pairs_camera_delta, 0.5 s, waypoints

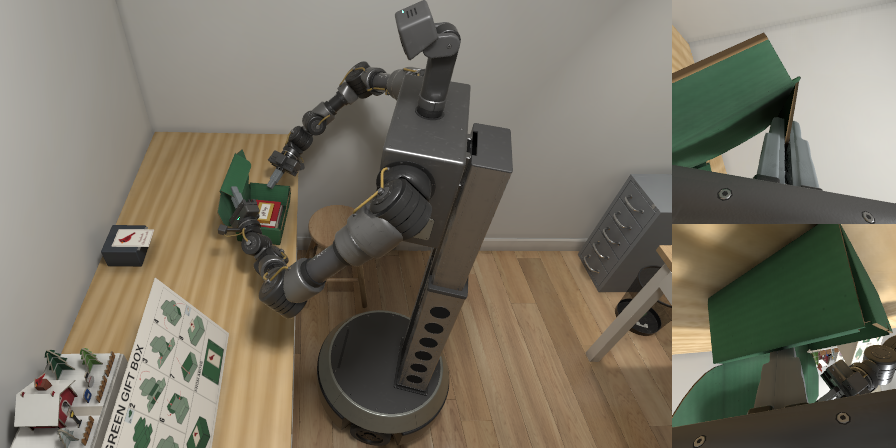R -240 -144 1661, -51 85 -15, 83 44 -35, 0. L -330 -106 1461, -43 -82 38, 53 -57 -63, 3. Base. Camera 1976, 5 -70 -71

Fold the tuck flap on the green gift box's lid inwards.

R: position x=+1 y=+2 z=+5 rotation rx=+0.2 ry=+0.8 rz=-0.4 grip=+1 | L: position x=+5 y=-11 z=-13 rotation rx=-2.6 ry=+20.5 rz=-20.1 grip=+2 | base forward=+0 left=+0 turn_left=+0.0
